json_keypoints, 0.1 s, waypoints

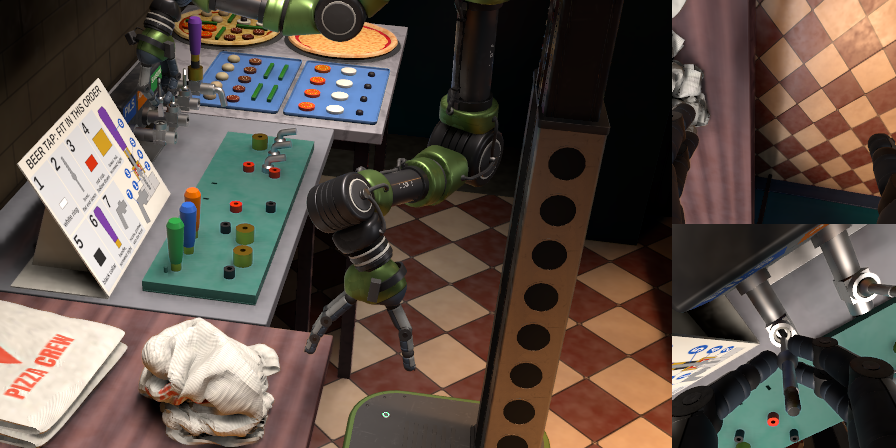R 698 -171 173, -2 -5 -100, -42 -90 6, 7, tips 0 -13 145, 12 12 147, -12 11 146. L 183 516 102, 10 17 -98, -100 -1 -10, 126, tips 0 75 145, 12 -74 147, -12 -74 147. Base. Camera 107 1697 994, 9 -86 -50, -99 -14 6
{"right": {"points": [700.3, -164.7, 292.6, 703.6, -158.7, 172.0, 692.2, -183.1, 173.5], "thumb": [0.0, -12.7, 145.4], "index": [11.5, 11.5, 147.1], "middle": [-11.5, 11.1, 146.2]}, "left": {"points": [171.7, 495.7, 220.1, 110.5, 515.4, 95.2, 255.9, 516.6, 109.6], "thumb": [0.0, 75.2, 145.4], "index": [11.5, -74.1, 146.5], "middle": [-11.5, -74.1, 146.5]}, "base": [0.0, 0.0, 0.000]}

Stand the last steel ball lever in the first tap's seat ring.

{"right": {"points": [700.3, -164.1, 291.2, 702.5, -161.3, 170.8, 693.9, -179.3, 171.9], "thumb": [0.0, -7.3, 143.5], "index": [11.5, 5.7, 144.7], "middle": [-11.5, 8.3, 145.0]}, "left": {"points": [172.5, 496.9, 220.2, 110.6, 515.5, 95.5, 256.1, 516.7, 109.1]}}
